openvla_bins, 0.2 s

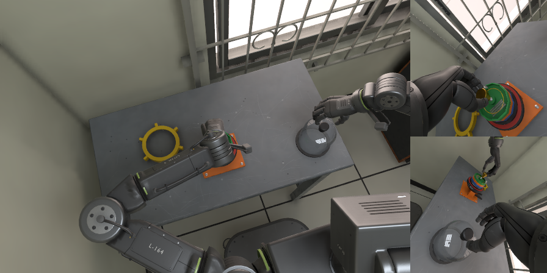R 369 -44 933, 5 36 93, -99 -8 9, 44, tips 12 11 105, 18 68 105, 3 67 105, -10 68 102, -23 70 92. L 41 3 937, 6 36 93, 11 92 -37, 20, tips 13 -23 104, 18 -55 105, 3 -56 105, -11 -50 102, -23 -52 92. Base. Camera 1044, -6 -37 -93

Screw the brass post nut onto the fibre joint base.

128 128 128 128 128 128 140 128 128 128 128 128 128 128 128 128 128 128 128 128 128 128 128 130 133 128 129 131 17 128 128 128 128 128 128 128 128 128 128 128 128 128 128 128 128 128 128
